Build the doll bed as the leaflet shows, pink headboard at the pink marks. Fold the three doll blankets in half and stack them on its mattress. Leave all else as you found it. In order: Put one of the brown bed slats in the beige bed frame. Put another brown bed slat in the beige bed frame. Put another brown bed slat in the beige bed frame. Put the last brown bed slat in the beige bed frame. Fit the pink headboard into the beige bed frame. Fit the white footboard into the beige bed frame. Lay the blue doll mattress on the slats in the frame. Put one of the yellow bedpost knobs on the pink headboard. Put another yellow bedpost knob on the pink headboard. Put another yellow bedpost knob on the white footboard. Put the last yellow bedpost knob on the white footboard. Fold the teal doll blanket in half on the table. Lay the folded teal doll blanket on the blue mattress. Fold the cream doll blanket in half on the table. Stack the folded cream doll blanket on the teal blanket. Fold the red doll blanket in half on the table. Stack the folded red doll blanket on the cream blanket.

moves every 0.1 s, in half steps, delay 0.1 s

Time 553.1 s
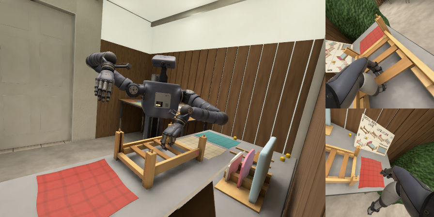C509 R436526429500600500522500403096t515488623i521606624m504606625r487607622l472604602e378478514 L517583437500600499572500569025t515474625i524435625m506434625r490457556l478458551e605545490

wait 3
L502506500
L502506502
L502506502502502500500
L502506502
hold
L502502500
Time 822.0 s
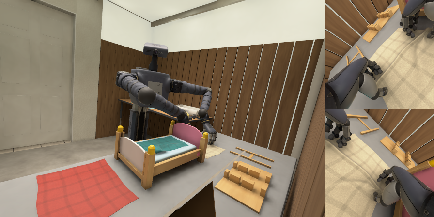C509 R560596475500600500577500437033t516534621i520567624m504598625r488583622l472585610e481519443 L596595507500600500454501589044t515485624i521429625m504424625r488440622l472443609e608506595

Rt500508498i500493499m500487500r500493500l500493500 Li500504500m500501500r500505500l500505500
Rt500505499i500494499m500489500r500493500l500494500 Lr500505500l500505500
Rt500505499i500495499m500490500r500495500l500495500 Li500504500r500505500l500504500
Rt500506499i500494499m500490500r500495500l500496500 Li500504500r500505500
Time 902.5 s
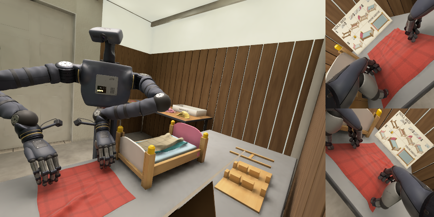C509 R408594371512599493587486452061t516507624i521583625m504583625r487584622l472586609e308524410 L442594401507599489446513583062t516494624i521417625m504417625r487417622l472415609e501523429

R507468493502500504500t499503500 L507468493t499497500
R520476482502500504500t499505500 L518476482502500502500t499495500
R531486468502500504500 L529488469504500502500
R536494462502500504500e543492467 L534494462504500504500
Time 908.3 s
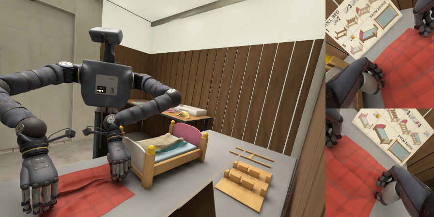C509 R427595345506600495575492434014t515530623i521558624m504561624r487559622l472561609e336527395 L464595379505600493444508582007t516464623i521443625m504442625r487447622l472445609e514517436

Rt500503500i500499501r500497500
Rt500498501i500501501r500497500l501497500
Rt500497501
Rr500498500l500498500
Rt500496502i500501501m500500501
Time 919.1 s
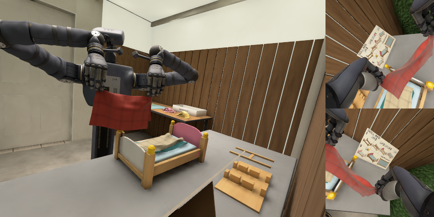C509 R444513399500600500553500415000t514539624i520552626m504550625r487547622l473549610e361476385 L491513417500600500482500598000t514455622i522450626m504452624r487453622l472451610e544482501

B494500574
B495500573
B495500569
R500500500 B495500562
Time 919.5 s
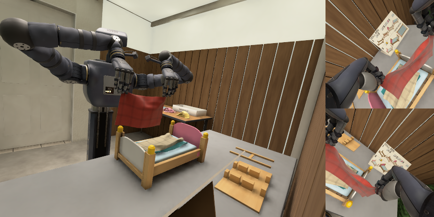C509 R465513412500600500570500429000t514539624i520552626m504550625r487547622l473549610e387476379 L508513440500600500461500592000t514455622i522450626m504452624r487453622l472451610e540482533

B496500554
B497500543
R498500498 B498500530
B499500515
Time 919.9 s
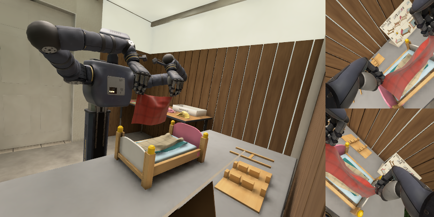C509 R478513423500600500580500440000t514539624i520552626m504550625r487547622l473549610e403476379 L515513458500600499448500585000t514455622i522450626m504452624r487453622l472451610e535482552

R498500496 L497500494
hold
hold
hold
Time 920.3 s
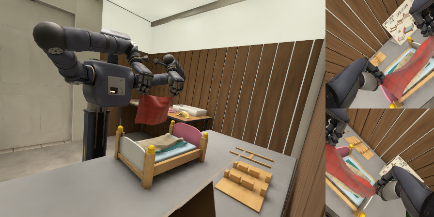C509 R478513424500600500581500442000t514539624i520552626m504550625r487547622l473549610e404476379 L516513459500600500446500584000t514455622i522450626m504452624r487453622l472451610e534482553

hold
R500500500
hold
hold
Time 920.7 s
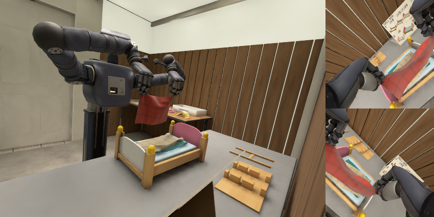C509 R478513424500600500581500442000t514539624i520552626m504550625r487547622l473549610e404476379 L516513459500600500446500584000t514455622i522450626m504452624r487453622l472451610e534482552

hold
hold
hold
hold
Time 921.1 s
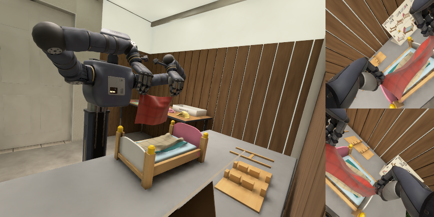C509 R478513424500600500581500442000t514539624i520552626m504550625r487547622l473549610e404476379 L516513459500600500446500584000t514455622i522450626m504452624r487453622l472451610e534482552

hold
hold
hold
R500506502 L500506502
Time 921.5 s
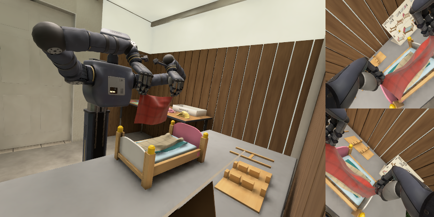C509 R478513424500600500581500442000t514539624i520552626m504550625r487547622l473549610e404476379 L516513459500600500446500584000t514455622i522450626m504452624r487453622l472451610e534482552

R498512502 L498512502
R498520502 L496520502
R496528504 L496528504
R497534506 L497534506
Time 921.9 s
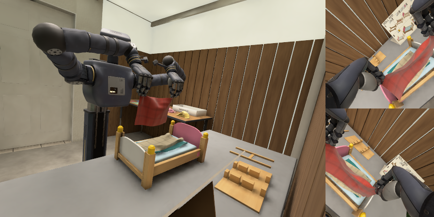C509 R478516424500600500581500442000t514539624i520552626m504550625r487547622l473549610e404478378 L515516459500600500446500584000t514455622i522450626m504452624r487453622l472451610e535484553

R497536506 L497536506
R497538506 L497538506
R496540504 L497538506
R496538504 L496540504
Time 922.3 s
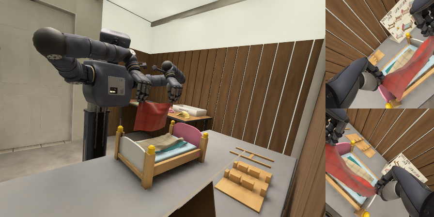C509 R477524426500600500581500442000t514539624i520552626m504550625r487547622l473549610e405482377 L515524461500600500446500584000t514455622i522450626m504452624r487453622l472451610e535488555

R496538504 L496540504
R500540502 L498538502502500502500
R502540500502500502500 L502538500
R507538493502500504500e502516498 L507538493502500502500e504512496
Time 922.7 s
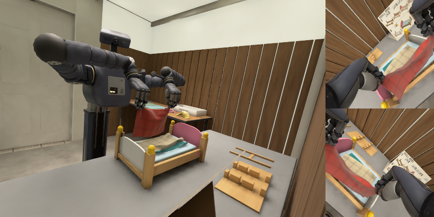C509 R477533426500600500581500442000t514539624i520552626m504550625r487547622l473549610e406487377 L514533461499600501446499584000t514455622i522450626m504452624r487453622l472451610e536492555

R511536489502500504500e500514498 L511536489504500504500e505510491
R514534484504500504500 L514532484505500506500e502506484
R518530480507500505500 L518532482507500505500e504508481
R520528478509500507500 L520530480507500507500
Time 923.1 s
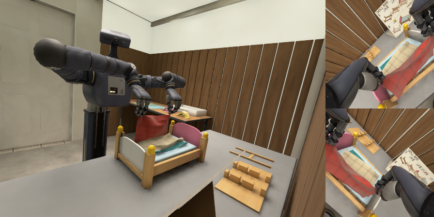C509 R480541424496600503581505442000t514539624i520552626m504550625r487547622l473549610e406491376 L517541459496600504446495584000t514455622i522450626m504452624r487453622l472451610e537494552

R520528480509500509500 L520528480509500507500
R520528478509500509500 L522528479509500509500
R522528477511500509500 L522528477511500511500
R521526475513500511500 L521526475511500511500
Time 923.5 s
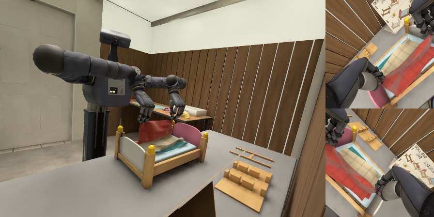C509 R484547419489599511580515442000t514539624i520552626m504550625r487547622l473549610e407495376 L521547454490599511447485584000t514455622i522450626m504452624r487453622l472451610e537496546

R521524475513500511500 L521524475511500511500
R523524475514500513500 L523524475514500513500
R524522477514500513500 L523524475514500513500
R524522477514500513500 L523524475514500513500
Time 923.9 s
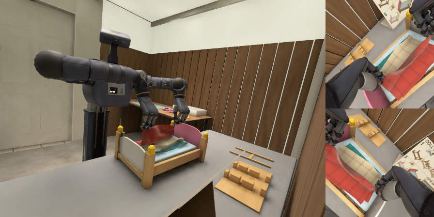C509 R488552414480596521578528445000t514539624i520552626m504550625r487547622l473549610e409499376 L526552449480596521449472582000t514455622i522450626m504452624r487453622l472451610e538498538

R523520475514500513500 L524522477514500515500
R521520475514500515500 L522522477514500515500
R522518477516500514500 L521522475516500512500
R522518477516500512500 L521520475516500512500
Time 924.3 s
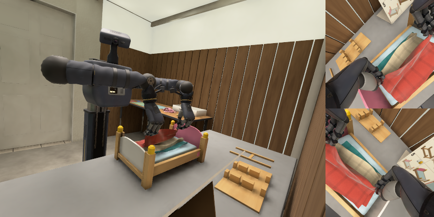C509 R493557409470590531575542449000t514539624i520552626m504550625r487547622l473549610e414502378 L530558445470590531453458578000t514455622i522450626m504452624r487453622l472451610e537501528

R522520477514500513500 L524520477514500513500
R521520475514500513500 L524522477514500513500
R522518477514500513500e534506516 L522522477514500513500
R518516480512500513500 L518518480513500511500e484506447
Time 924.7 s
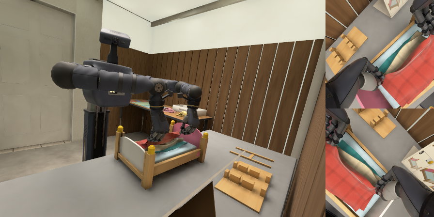C509 R498561405462583541570555454000t514539624i520552626m504550625r487547622l473549610e420505381 L535562440461583541458445572000t514455622i522450626m504452624r487453622l472451610e535504516

R514512484509500509500 L514514484511500509500e485502455
R509510491507500505500 L509508489507500505500
R505504493504500504500 L506506495
L502502498502500500500
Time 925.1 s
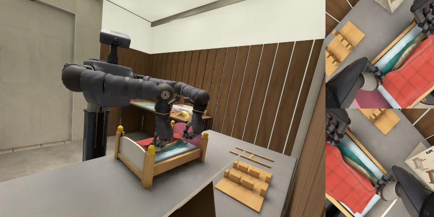C509 R500563402456577546566562458000t514539624i520552626m504550625r487547622l473549610e425506383 L537564437457577546462437568000t514455622i522450626m504452624r487453622l472451610e532505509

hold
L500500500
R500502500
hold
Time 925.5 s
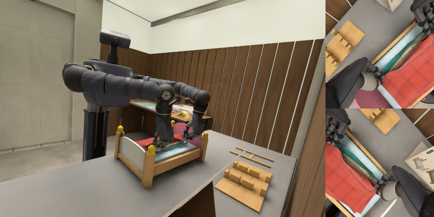C509 R500563402456577547566563459000t514539624i520552626m504550625r487547622l473549610e425506384 L538565437457577547462437568000t514455622i522450626m504452624r487453622l472451610e532505508

hold
L500500500500500502500
hold
L500500498
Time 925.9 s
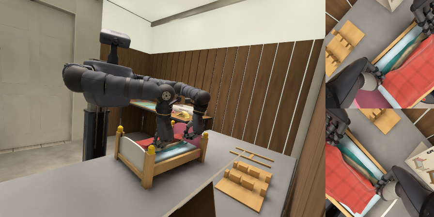C509 R500563402456577546566563458000t514539624i520552626m504550625r487547622l473549610e425507384 L538565437456576547462437568000t514455622i522450626m504452624r487453622l472451610e532505508

L502500498
R502500498 L504502496
L505504493
R502500496 L505504491
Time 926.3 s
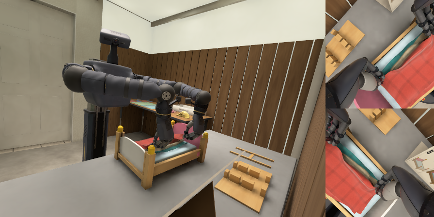C509 R501563401456577546566563458000t514539624i520552626m504550625r487547622l473549610e425507384 L538565436456576547463437568000t514455622i522450626m504452624r487453622l472451610e531506507

R504502496 L507504491
R504502496 L507504489
R504500496 L507506489
R502500496 L507504489
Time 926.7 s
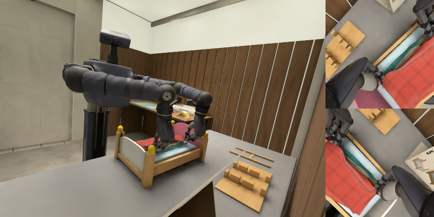C509 R501564400456577546566563459000t514539624i520552626m504550625r487547622l473549610e426507384 L540566434456576547463437568000t514455622i522450626m504452624r487453622l472451610e530506504

R502500496 L505504491
L503502494
L504502496
hold
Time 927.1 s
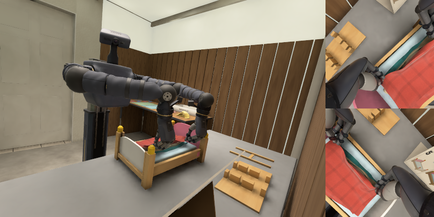C509 R502564400456577546566563458000t514539624i520552626m504550625r487547622l473549610e426507384 L541567432456576547463437568000t514455622i522450626m504452624r487453622l472451610e528507501

hold
hold
R500502500 L502502500
R502502498 L502502498
R502502498 L503504494
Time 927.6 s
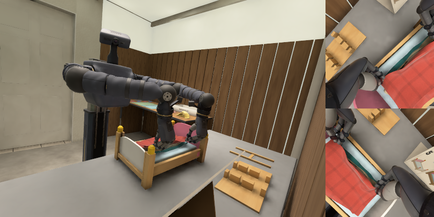C509 R502564400456577546566563458000t514539624i520552626m504550625r487547622l473549610e426507384 L541567432456576547463437568000t514455622i522450626m504452624r487453622l472451610e528507501

R502502498 L503504494
L503504494
R502502500 L506504495
R502502500 L504504496
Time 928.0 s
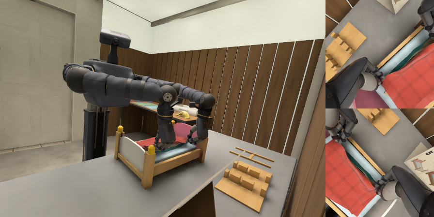C509 R502564399456577546566563459000t514539624i520552626m504550625r487547622l473549610e426507385 L542568430456576547463437568000t514455622i522450626m504452624r487453622l472451610e527508499

hold
hold
hold
L502500500
Rt502512496i500491497m501498499r500502500l499502500 Lt502493497i498508497m500500499r500498500l499498500
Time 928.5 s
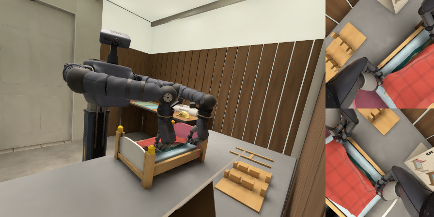C509 R502564399456577546566563458000t514539624i520552626m504550625r487547622l473549610e427507385 L542568430456576547463437568000t514455622i522450626m504452624r487453622l472451610e526508498

Rt501502498i500501499m500506500r500508500l498508501 Lt501503500i500498500m500492501r500492500l498492501
Rt501491501i500507499m500514501r500518500l498516501 L500498500t501515502i501487500m500483501r499482500l499483501
Rt500487501i500512499m500517501r500519500l500516500 Lt501519502i500484500r500481500l500484500
Rt500487501i500517499 Li499483501m500487501
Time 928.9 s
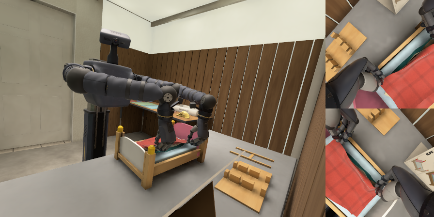C509 R502564399456577546566563458007t515535624i521554626m504559625r487560622l471561610e427507385 L542568430456576547463437568007t515463623i522443626m504441625r487441622l471439611e526508498

Rt500493500i500512500l501506499 Li499492499l501494499
Rl501504499 Li499498499l501496499
hold
hold
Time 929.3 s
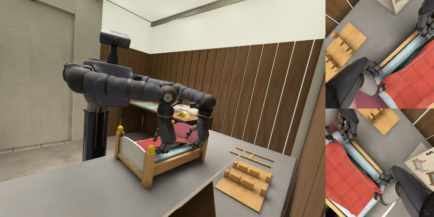C509 R502564399456577546566563458028t515525624i521568625m504568626r487569622l472570609e427507385 L542568430456576547463437568028t515474624i521432625m504432626r487432622l472430609e526508498

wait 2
R500498498
R500496498 L500498500
L500496498
R500498500
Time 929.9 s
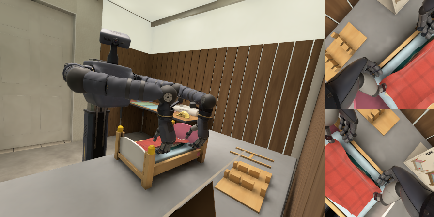C509 R502564399456577546566563458028t515525624i521568625m504568626r487569622l472570609e427507385 L543568430456576547463437568028t515475624i521432625m504432626r487432622l472430609e526508498

R502496500 L500498500
L502496500
R502496500
R500498500
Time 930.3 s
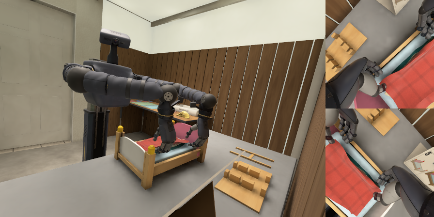C509 R503563399456577546566563458028t515525624i521568625m504568626r487569622l472570609e427507385 L543567430456576547463437568028t515475624i521432625m504432626r487432622l472430609e526507497

hold
hold
R502498498 L500496498
R504494498 L502494496
